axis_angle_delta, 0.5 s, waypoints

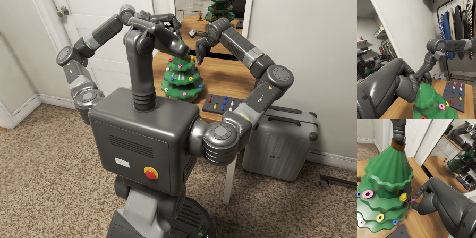R 566 31 980, -11 14 -98, 78 63 0, 1, tips 15 34 124, 16 56 126, 6 45 63, -10 43 56, -22 42 51. L 509 103 1118, 10 -58 -81, -68 55 -48, 0, tips 21 -44 80, 17 -51 125, 6 -44 74, -10 -40 66, -22 -39 60. Base. Camera -377 -325 1596, 63 33 -70, 40 -91 -7

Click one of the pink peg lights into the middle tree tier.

right position: -0.7 0.8 -1.1; rotation: -0.01 0.08 -1.00 0.8; gripper: 0.1; thumb: 0.2 1.4 -0.5; index: 0.2 -1.3 -0.6; middle: 0.0 0.0 0.0; ring: 0.0 0.0 0.0; little: 0.0 0.0 0.0
left position: 0.1 -0.1 -0.7; rotation: 0.43 0.63 0.65 0.7; thumb: -0.1 0.0 0.0; index: -0.1 -0.2 0.0; middle: 0.0 0.0 0.0; ring: 0.0 0.0 0.0; little: 0.0 0.0 0.0
base: 0.0 -0.1 0.0
